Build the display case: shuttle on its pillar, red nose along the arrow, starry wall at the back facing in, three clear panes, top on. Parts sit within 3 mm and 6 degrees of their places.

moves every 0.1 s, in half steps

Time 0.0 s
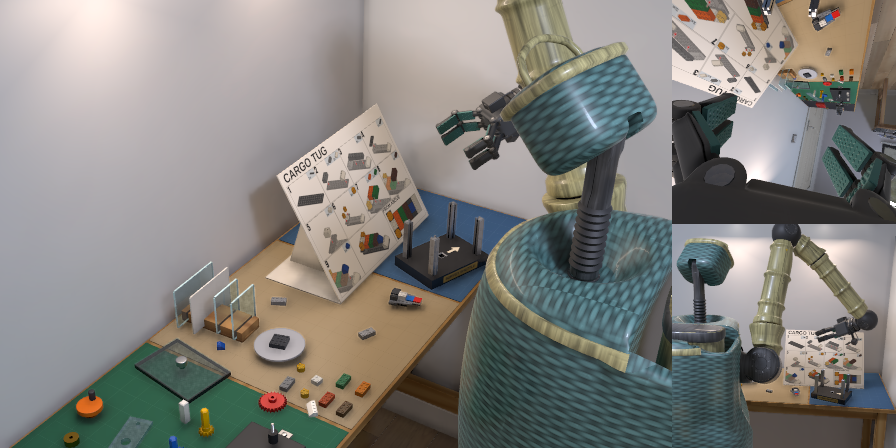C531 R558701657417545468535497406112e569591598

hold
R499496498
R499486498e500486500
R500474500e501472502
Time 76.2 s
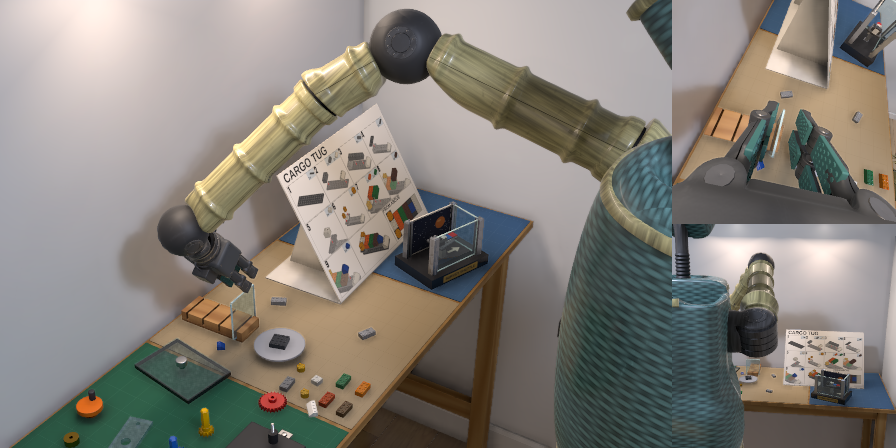C531 R452742607531577555586502450026e527624589

hold
R501498502
hold
hold
hold
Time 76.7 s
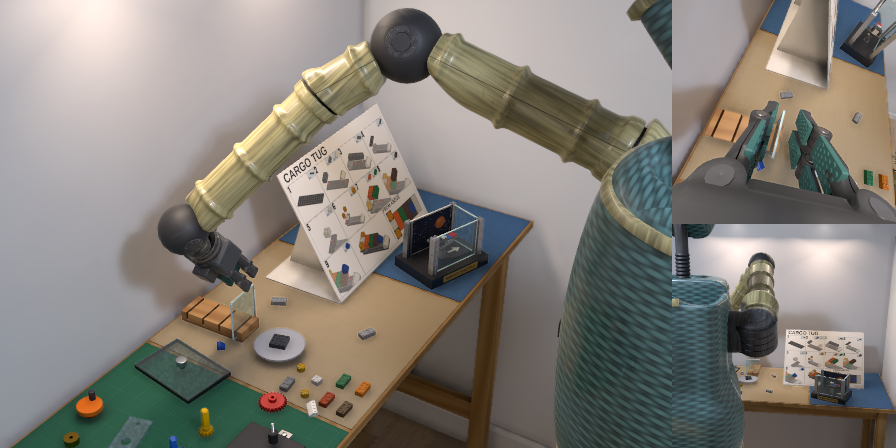C531 R452742608531577555586502450026e528624589

R503508501
R504516505
R505528507
R505534509500502500500
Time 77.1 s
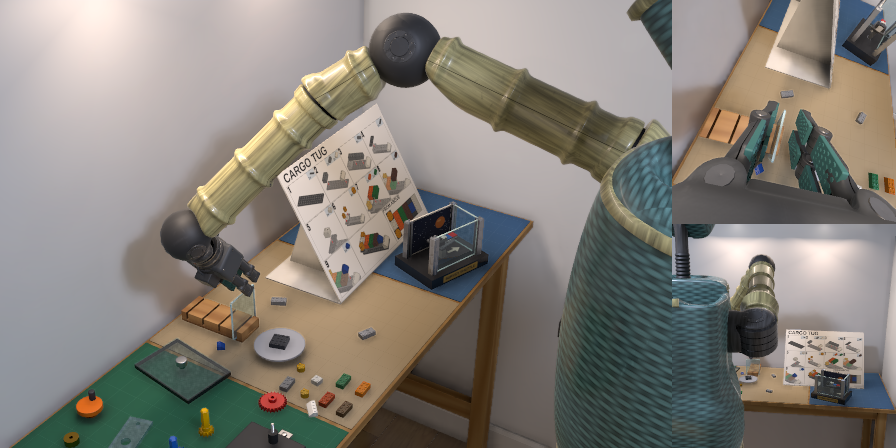C531 R453746609531577555586502449026e527626589

R504536505
R501532504
R500524500
R499516498
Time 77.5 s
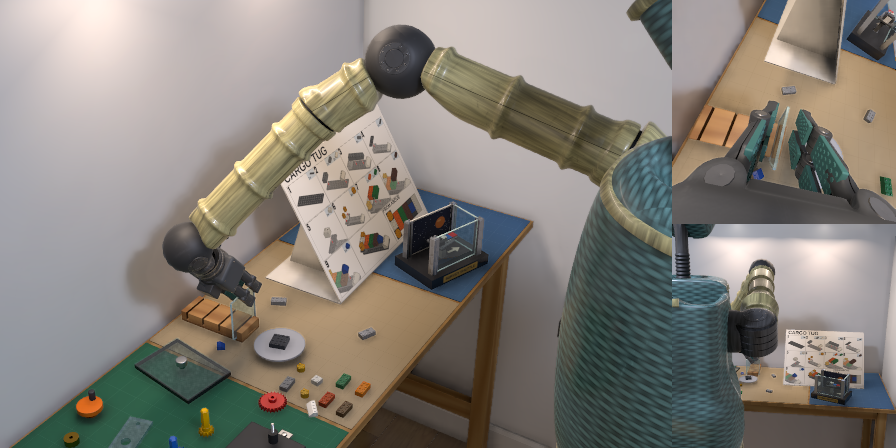C531 R453753610531577555586502449026e526631590

R501508497
hold
R500500500
R500500500500500500474
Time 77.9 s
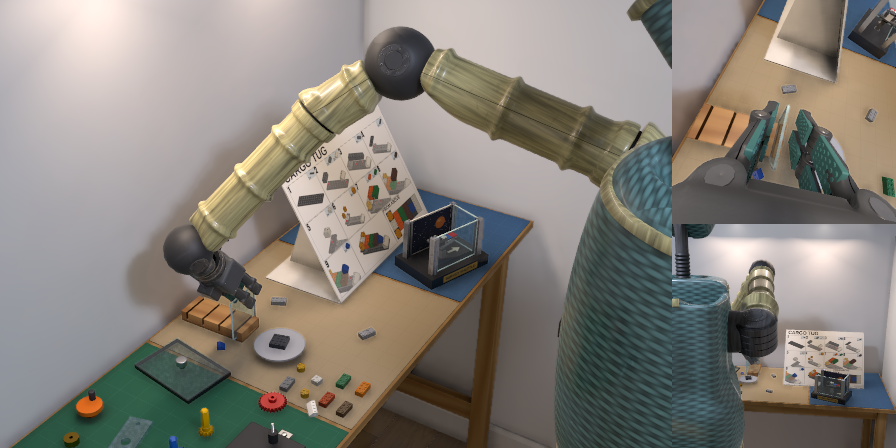C531 R453753609531577555586502449026e525632590

hold
hold
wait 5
R499500498
hold
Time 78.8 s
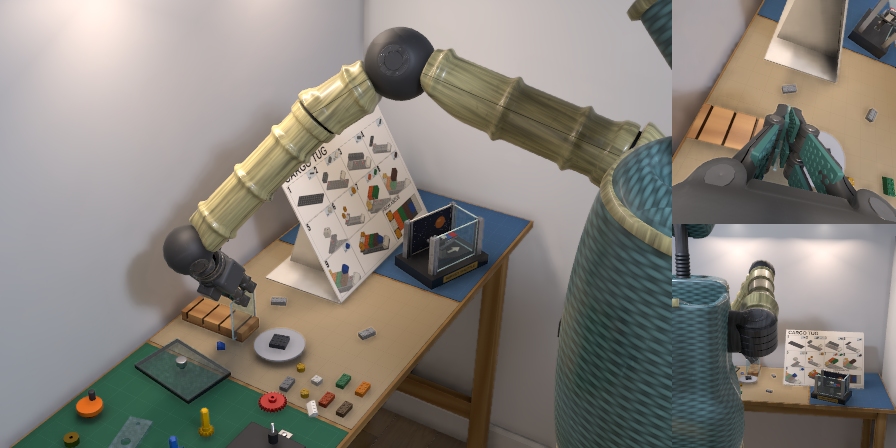C531 R453754609531577555586502449002e525632590

hold
hold
R500492500
R502482499
R502458499
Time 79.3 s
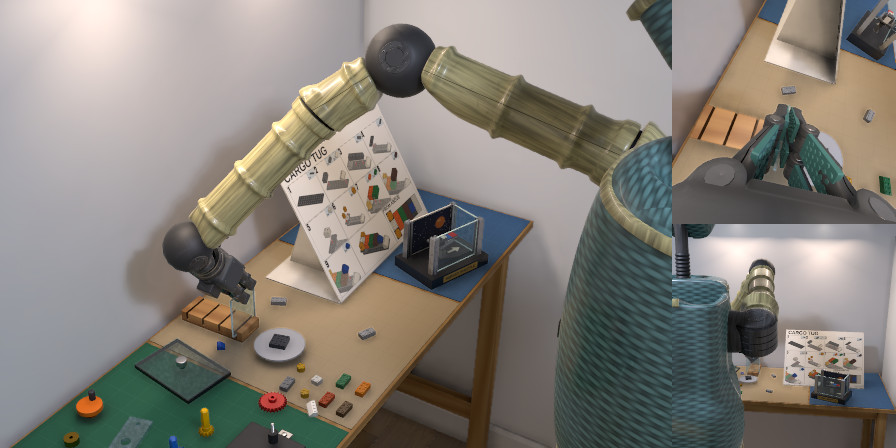C531 R453752609531577555586502449002e526631590

R507440502500498500500
R525430510500492500500e530430506
R547434519499484498500
R567446527501476497500
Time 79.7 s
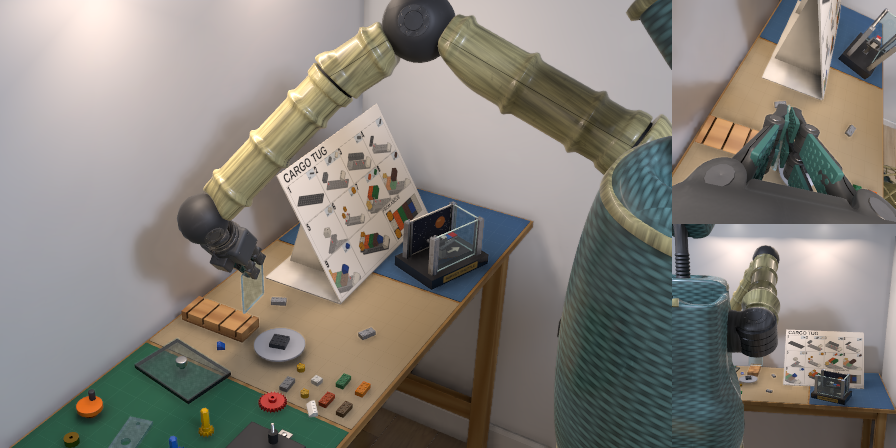C531 R460737612526577558590502457002e532617592

R584460533502472499500
R592468537502470499500
R595468538499468498500
R596468538499468498500
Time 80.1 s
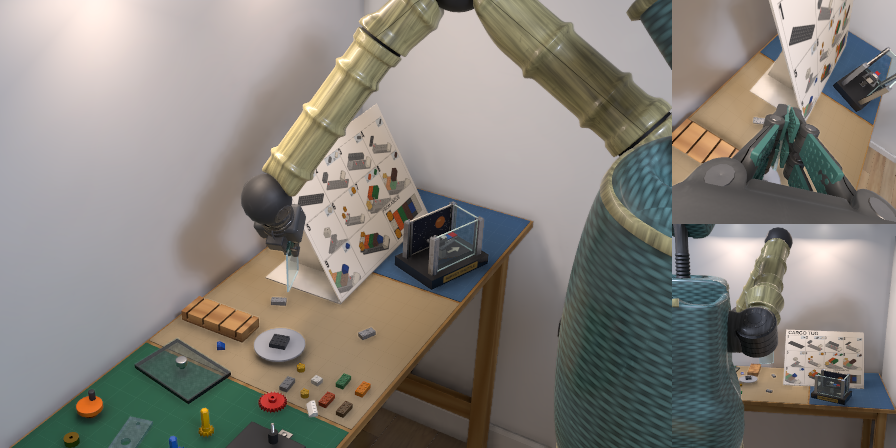C531 R480730620511576564598502480002e547599599

R594468536501468497500
R593470539501470497500
R591472541500470500500
R592476548500468500500
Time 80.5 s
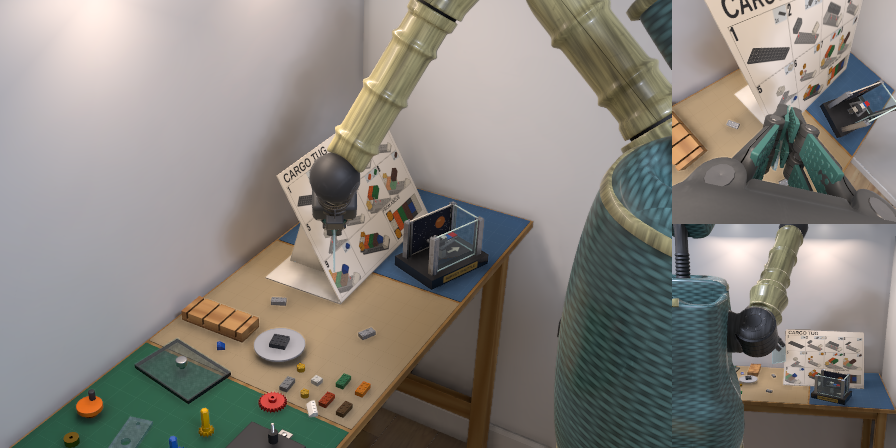C531 R500724629496576565600502504002e566585607

R589482553499468498500
R585488559499468498500
R584492563499468498500
R584492563499466498500
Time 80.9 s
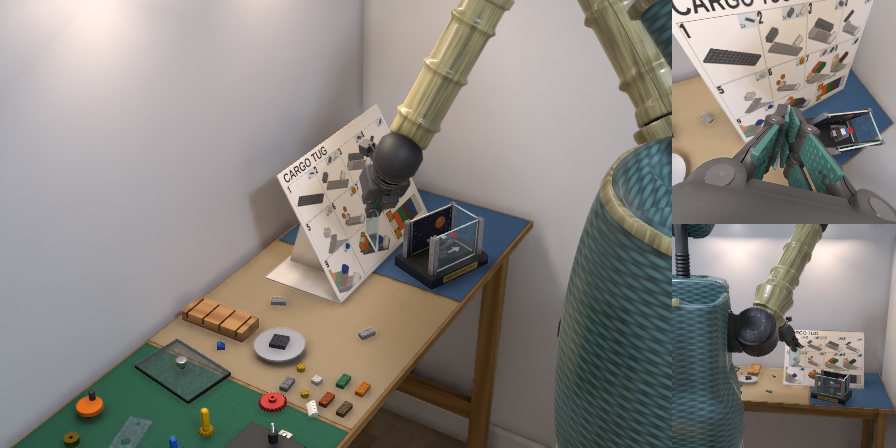C531 R518722642481576562596501529002e589577617

R584492563500466500500
R583492564500468500500
R580494563500468500500
R573500555499472498500
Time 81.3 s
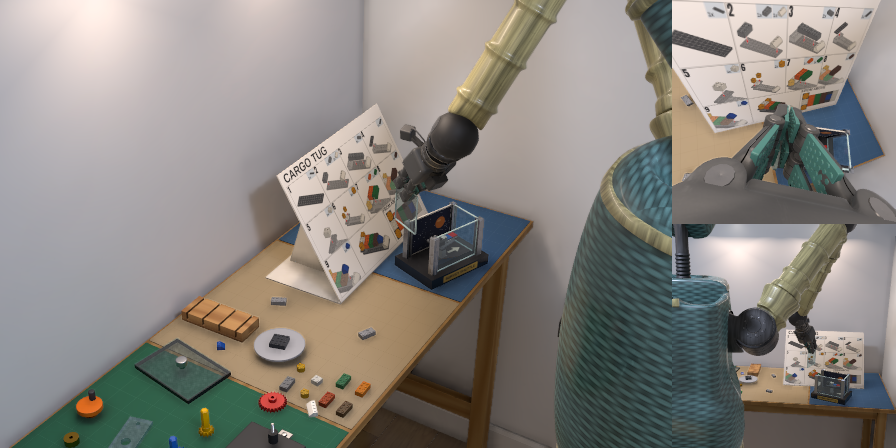C531 R536721656466576555586501551002e617577628

R561508544499476498500e604518535
R538514529502486499500e568522529
R518516515502494499500e530518519
R504508505e507508508
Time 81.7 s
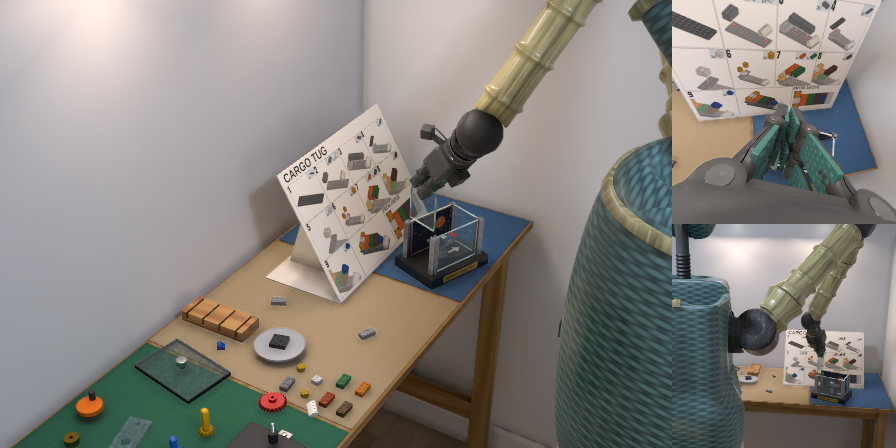C531 R543724662461576552580500560002e633581634

R499502498e501500504
R501498497500500500500e500498500
Re500498500
hold
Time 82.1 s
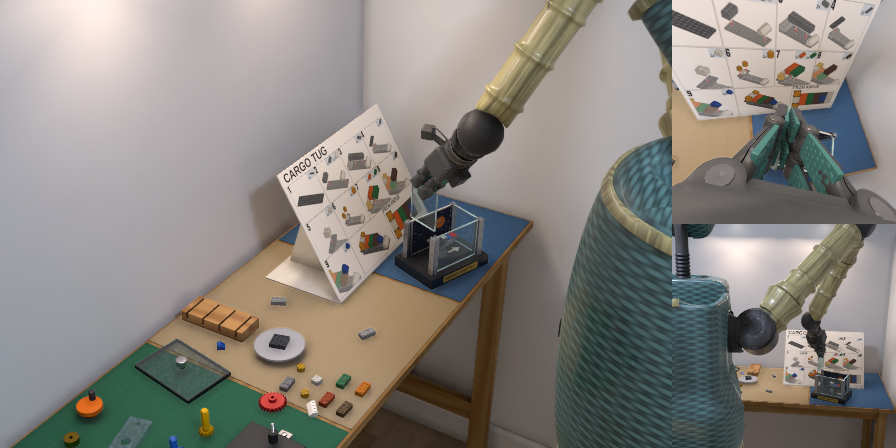C531 R544724661461576552580500560002e633581635

R497500499
hold
R497498497
hold
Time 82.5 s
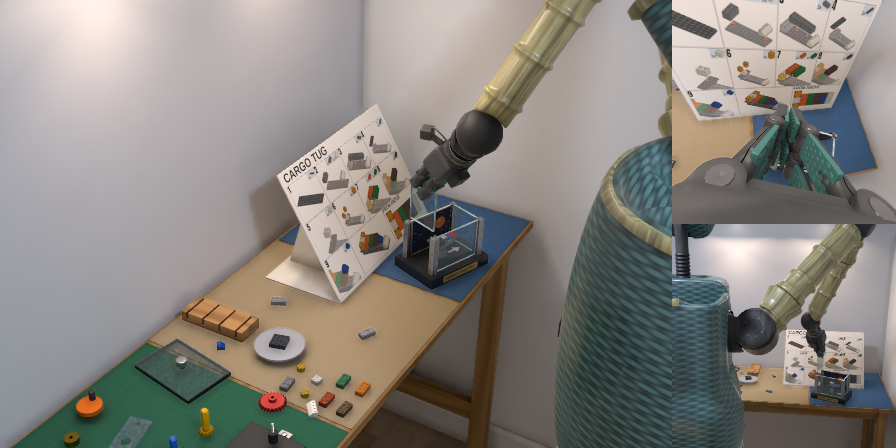C531 R543724661461576552580500560002e633581635

hold
hold
R500504500500498500500
R502510499
R502516499
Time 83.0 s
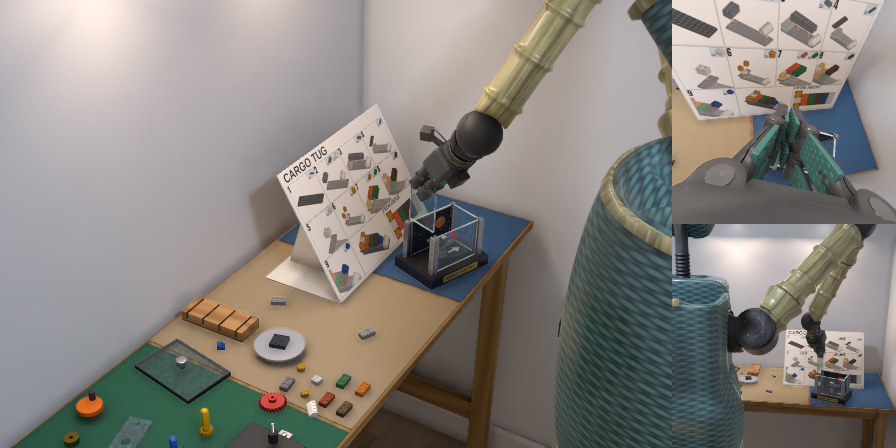C531 R543724661461576552580500560002e633582636

R500522500
R500530500
R499536498
R499550498
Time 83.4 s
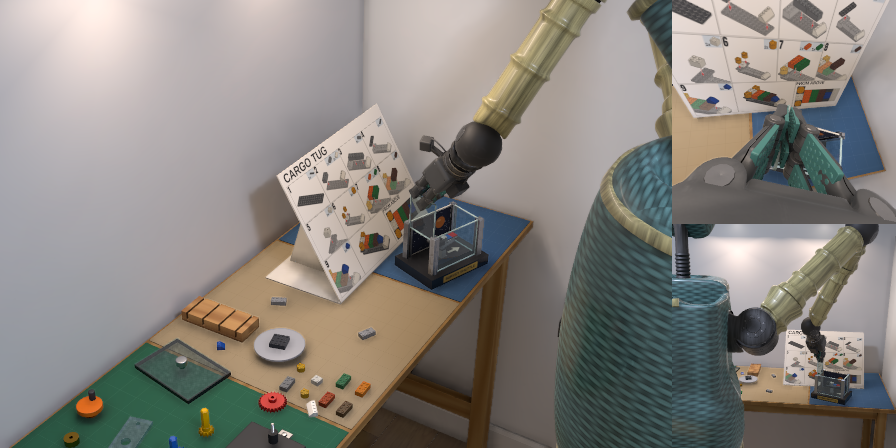C531 R543731661461576552580500560002e631587640

R500560500e494560543
R500564500
R500560500
R499548498
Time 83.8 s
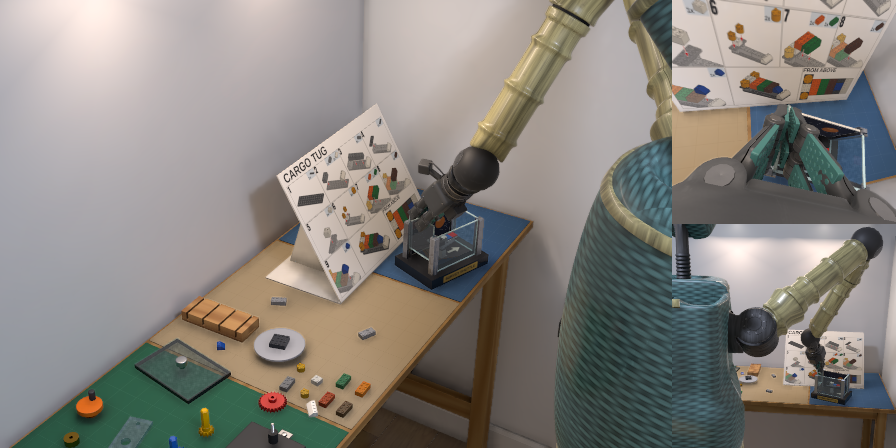C531 R543744662461576552580500560002e628600648

R501536497
R501522497
R499512498
hold
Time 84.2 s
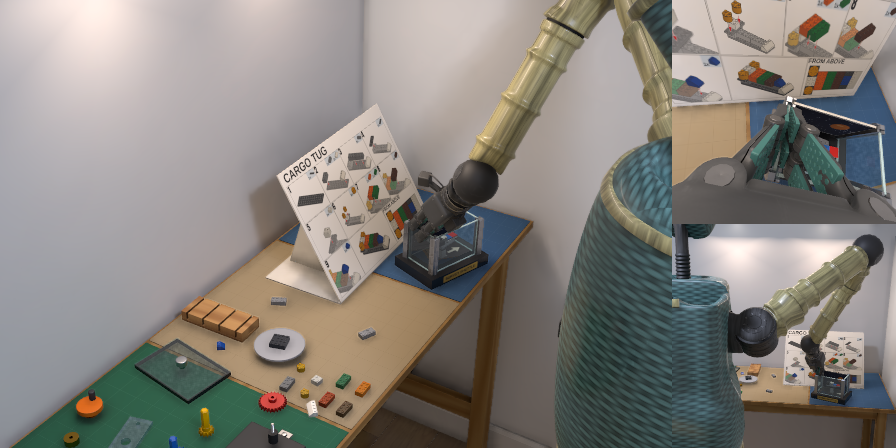C531 R543750662461576552580500560002e626605651

hold
R500506500498500501520
hold
R500504500
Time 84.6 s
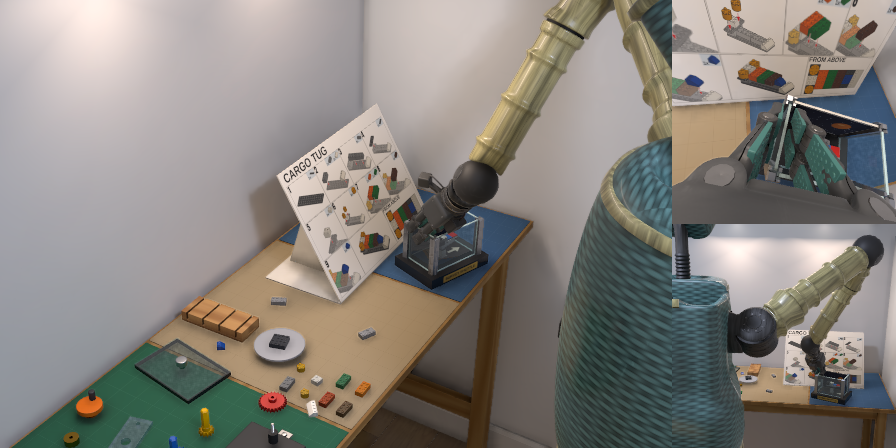C531 R543750662461576552580501560014e627606652

hold
R501494497
R501482497
R497468499e510474488
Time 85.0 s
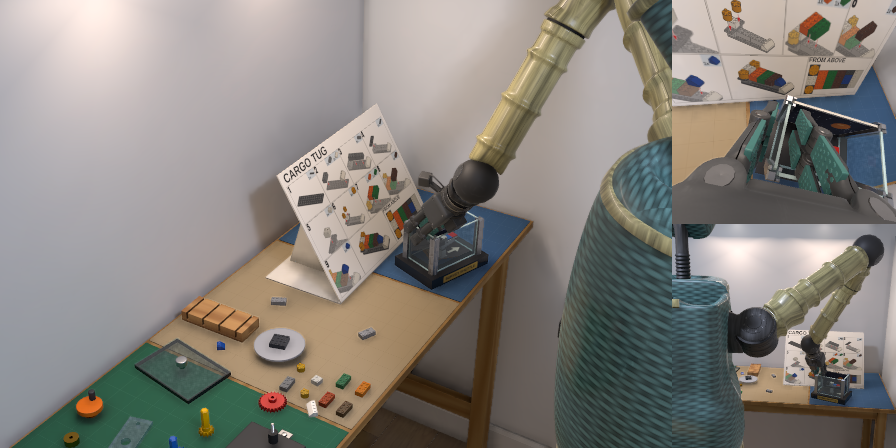C531 R543750662461576551580501560026e627604651

R489450493500496500500e508458476
R479440484500494500500e499446467
R457452469502488499500e478458470
R434474453502480499516
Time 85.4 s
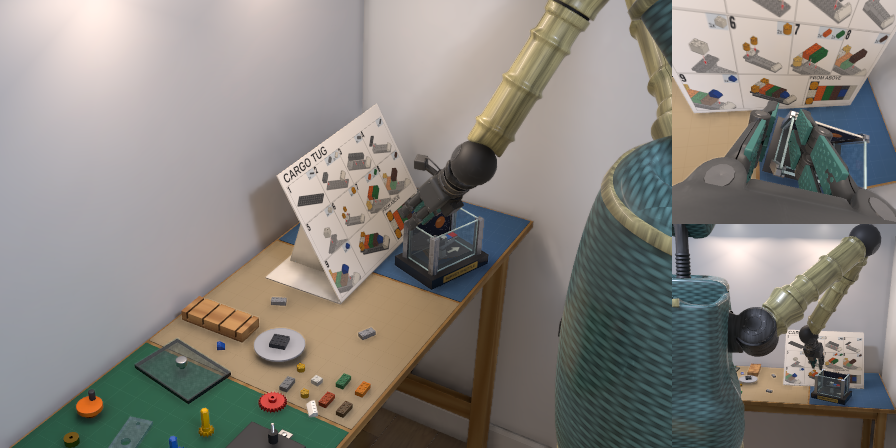C531 R538738658458576550577501564026e627595645

R418494444500474500500
R413504440500472500500
R411506436500472500500e432510493
R409506435498472501500
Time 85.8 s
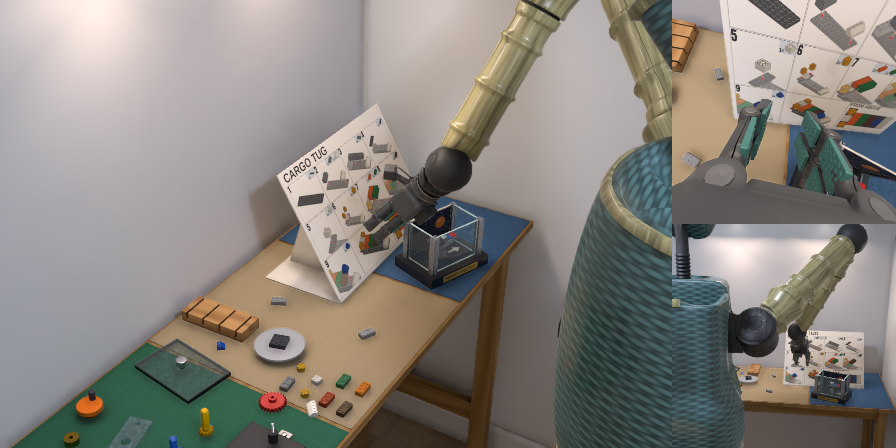C531 R520738645450576541563500578042e612595642

R409506437498472501500
R409508437500470500500
R409506437501470502500e436516487
R411506436499472503500e440518488
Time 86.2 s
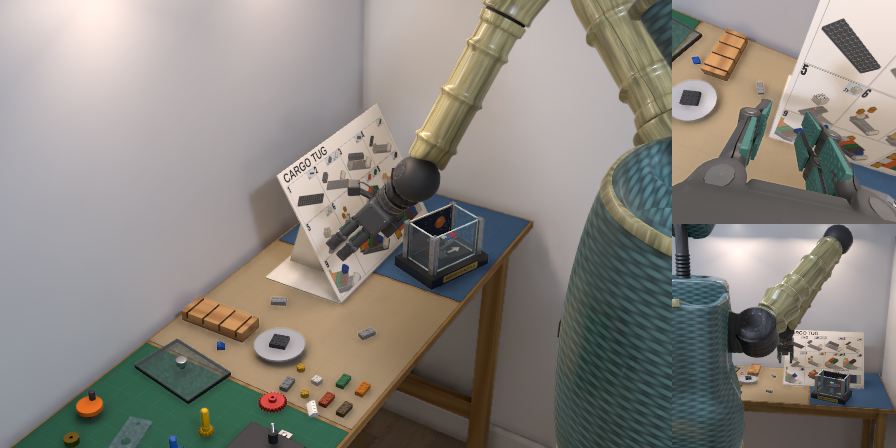C531 R501740632442576530545499589042e596596638

R411508436498472501500e437518484
R409510437500472500500e436520481
R409514437501472502500e436526481
R412520438499472503500
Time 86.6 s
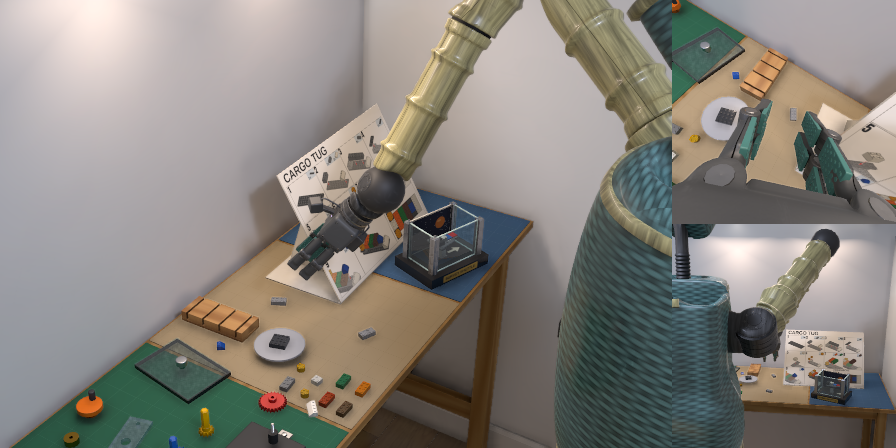C531 R481742618437576518526499596042e581600633

R414522439499472503500
R414524439499472503500
R412524438501472502500
R412524438500474500500
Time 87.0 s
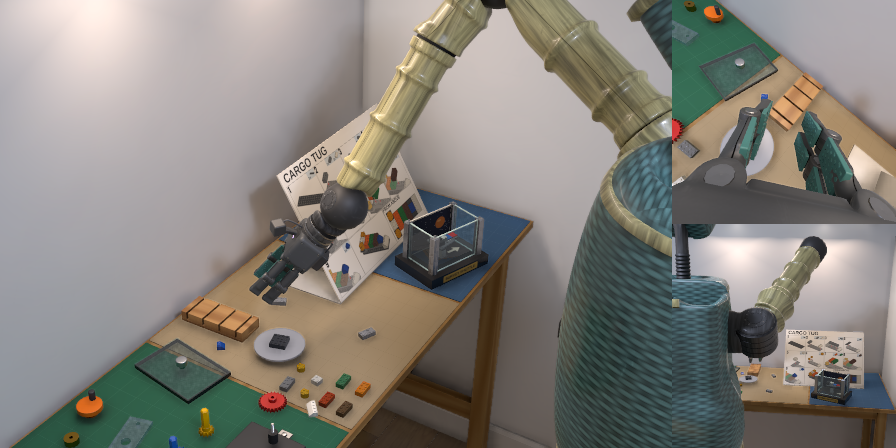C531 R465746607435576506509500600042e566607627

R412524438498474501500
R414526439499474503500
R415524441499474503500
R415524441501474502500
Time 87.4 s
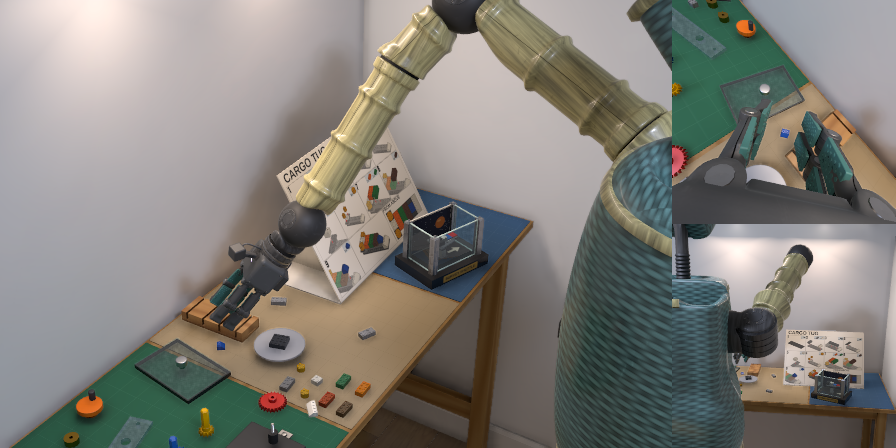C531 R444752592435576491487500599042e552616620

R415522441501474502500
R423522447499476503500
R444516463499482503500
R465510479501490502500
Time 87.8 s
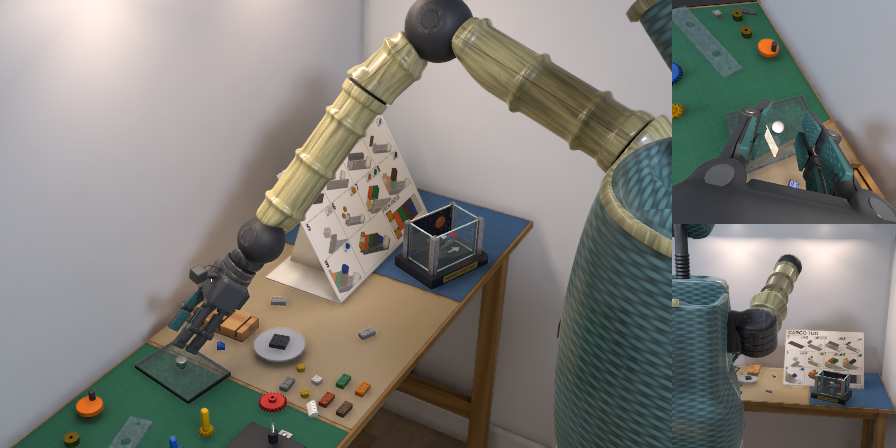C531 R428757580437575480470500595042e542626614

R483502489501496502500
R494500496
hold
hold
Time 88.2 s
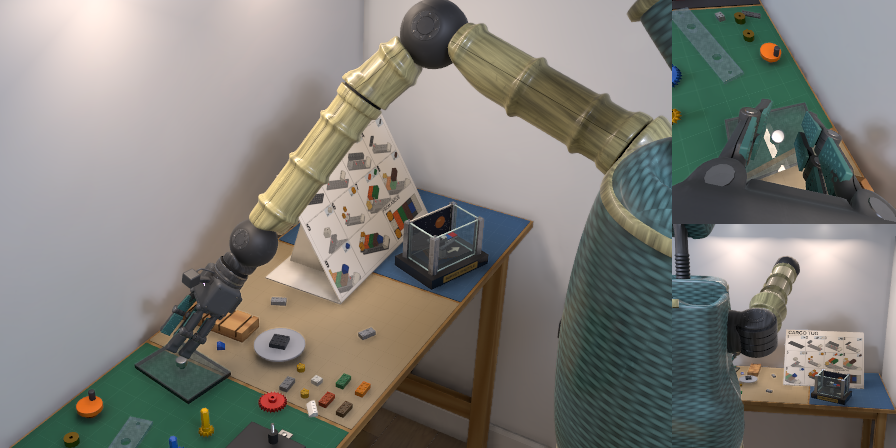C531 R426757579437575480468499595042e541627613

hold
hold
R502500499
R504500501
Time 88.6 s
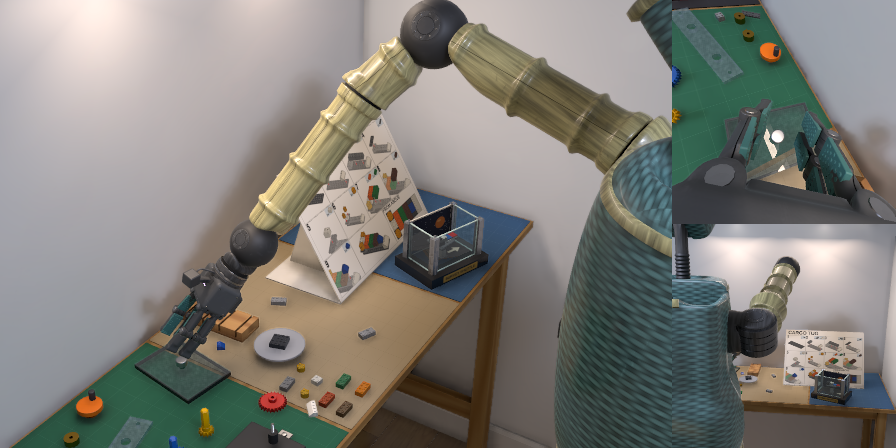C531 R426757579437575480468499595042e541628613

hold
hold
hold
R497510497
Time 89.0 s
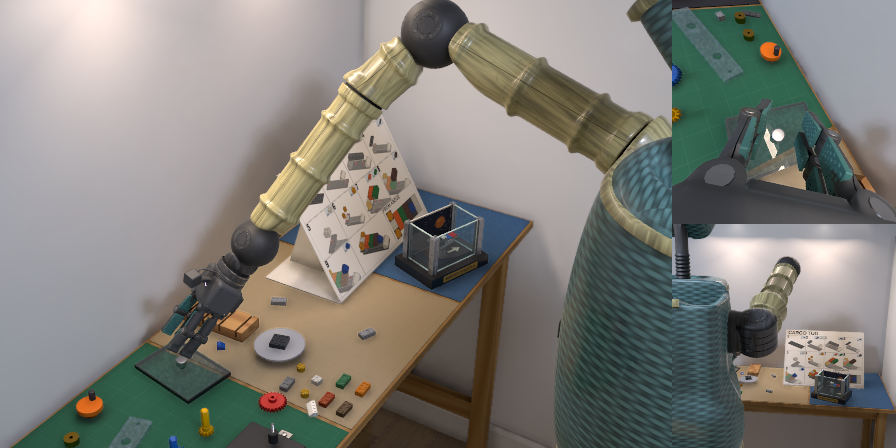C531 R426757579437575480468499595042e541627613

R493522498
R490534497499498498500
R489538498
R492534496500500500500
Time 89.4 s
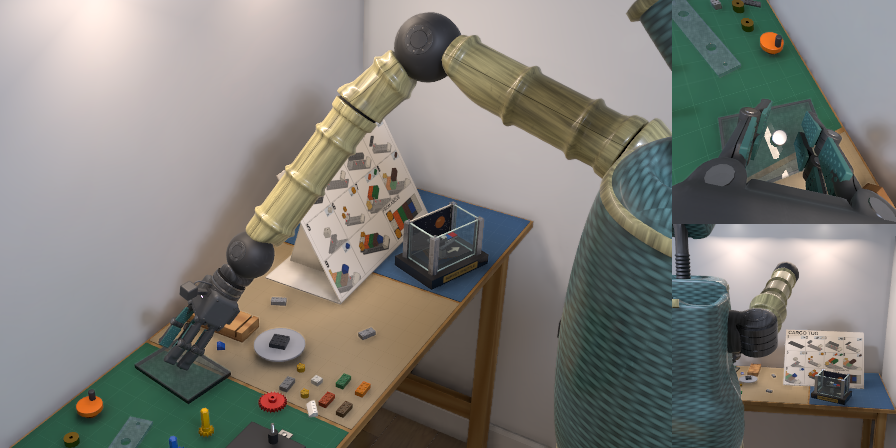C531 R424765579438575479468500595042e539633613

R497524499
hold
R502504499
hold
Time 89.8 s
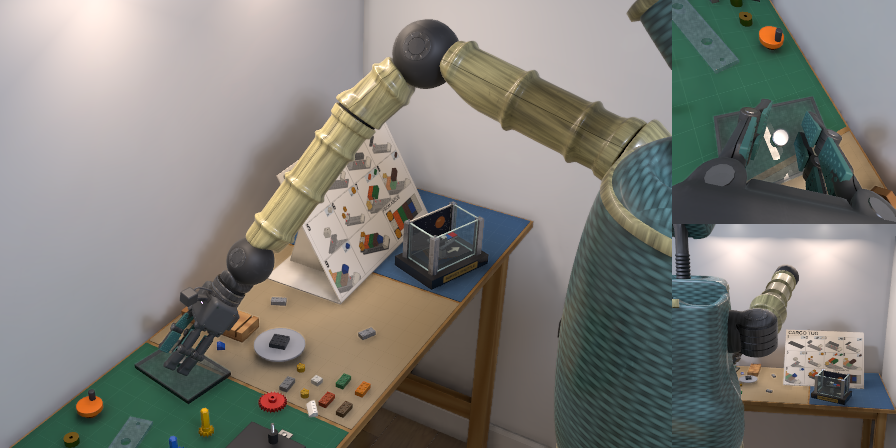C531 R424767579437575479468500595042e538637614

R499500498500500500467
R500498500
hold
hold
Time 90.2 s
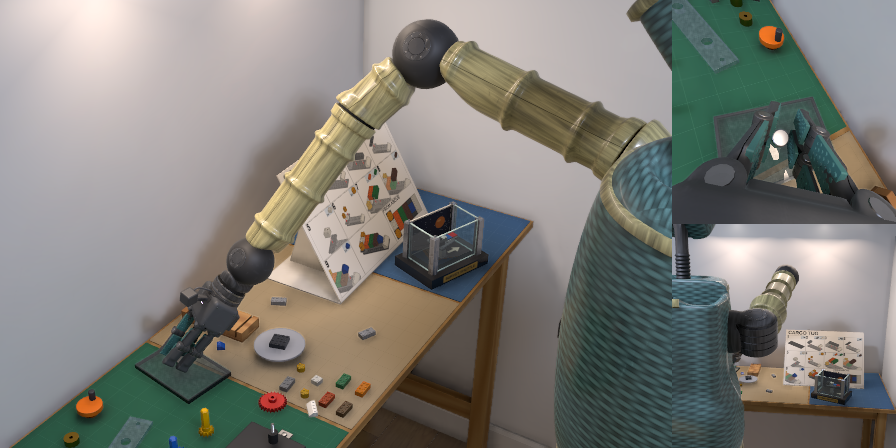C531 R424767579437575479468500595021e538637614

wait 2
R499492498
R500480500
R503458501
R507438502500502500500
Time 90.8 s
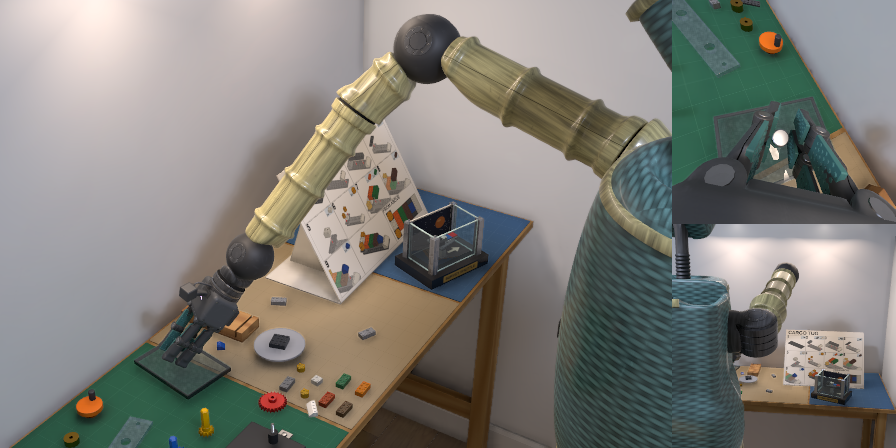C531 R424764579437575479468500595021e539633613

R523430511500508500500
R543434519499514498500
R566448529499522498500e543424508
R584462540501528497500e550430514
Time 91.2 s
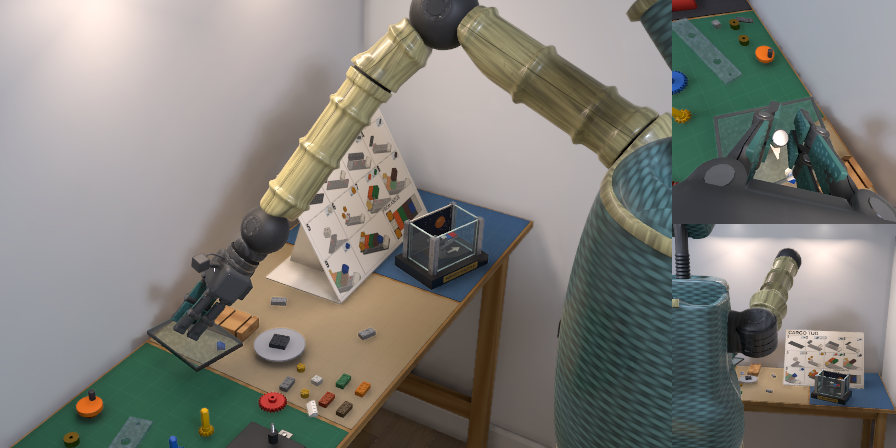C531 R433749583436575485478500598021e546617613

R592468543502532499500e554438519
R594470543499532498500e552442515
R595472545499532498500
R595472545499532498500
